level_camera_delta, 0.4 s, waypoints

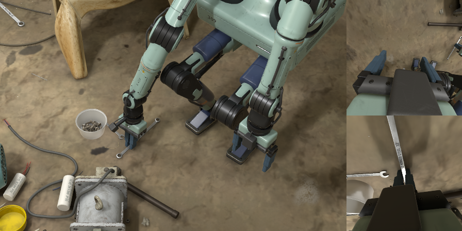R -69 1657 1321, -5 99 -11, 80 -2 -60, 10. L 286 1272 985, 0 100 0, -75 0 67, 94. Camera 1671, 4 75 66, 100 -5 0

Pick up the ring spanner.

R497485496500500500490 L500500500
